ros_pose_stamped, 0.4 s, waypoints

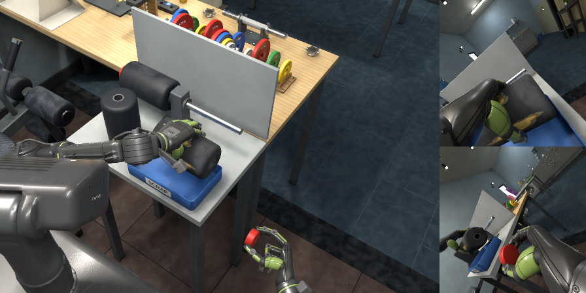R 456 -134 19, 5 100 1, 100 -5 -1, 40, tips 16 19 124, 24 74 125, 7 73 125, -10 42 56, -22 42 51. L 545 129 123, 35 -2 -94, -94 5 -35, 96, tips 13 9 123, 22 -106 124, 4 -102 125, -13 -103 121, -28 -105 101. Base. Camera -87 -326 1011, 58 33 -75, 53 -85 3
right_pose: {position: {x: 0.4564, y: -0.1339, z: 0.0186}, orientation: {x: -0.512, y: -0.485, z: -0.512, w: 0.490}}
right_gripper: {position: 0.0397}
right_thumb: {thumb_x: 0.0159, thumb_y: 0.0189, thumb_z: 0.1245}
right_index: {index_x: 0.0235, index_y: 0.0738, index_z: 0.1255}
right_middle: {middle_x: 0.0066, middle_y: 0.0734, middle_z: 0.1252}
right_ring: {ring_x: -0.0100, ring_y: 0.0421, ring_z: 0.0561}
right_little: {little_x: -0.0219, little_y: 0.0417, little_z: 0.0510}
left_pose: {position: {x: 0.5448, y: 0.1294, z: 0.1229}, orientation: {x: -0.678, y: 0.714, z: -0.130, w: 0.122}}
left_gripper: {position: 0.0960}
left_thumb: {thumb_x: 0.0127, thumb_y: 0.0088, thumb_z: 0.1231}
left_index: {index_x: 0.0217, index_y: -0.1061, index_z: 0.1240}
left_middle: {middle_x: 0.0037, middle_y: -0.1019, middle_z: 0.1253}
left_ring: {ring_x: -0.0126, ring_y: -0.1030, ring_z: 0.1213}
left_little: {little_x: -0.0280, little_y: -0.1047, little_z: 0.1014}
base: {forward: 0.0000, left: 0.0000, turn_left: 0.000}

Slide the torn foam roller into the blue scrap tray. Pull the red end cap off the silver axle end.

right_pose: {position: {x: 0.4563, y: -0.1338, z: 0.0184}, orientation: {x: -0.512, y: -0.483, z: -0.513, w: 0.491}}
right_gripper: {position: 0.0247}
right_thumb: {thumb_x: 0.0195, thumb_y: 0.0607, thumb_z: 0.1083}
right_index: {index_x: 0.0209, index_y: 0.0513, index_z: 0.1192}
right_middle: {middle_x: 0.0059, middle_y: 0.0518, middle_z: 0.1168}
right_ring: {ring_x: -0.0105, ring_y: 0.0416, ring_z: 0.0567}
right_little: {little_x: -0.0212, little_y: 0.0409, little_z: 0.0517}
left_pose: {position: {x: 0.5369, y: 0.1574, z: 0.1229}, orientation: {x: -0.679, y: 0.713, z: -0.127, w: 0.123}}
left_gripper: {position: 0.0831}
left_thumb: {thumb_x: 0.0124, thumb_y: -0.0299, thumb_z: 0.1235}
left_index: {index_x: 0.0204, index_y: -0.0779, index_z: 0.1290}
left_middle: {middle_x: 0.0046, middle_y: -0.0836, middle_z: 0.1248}
left_ring: {ring_x: -0.0127, ring_y: -0.0963, ring_z: 0.1228}
left_little: {little_x: -0.0281, little_y: -0.1056, little_z: 0.1018}
base: {forward: 0.0006, left: 0.0001, turn_left: 0.001}
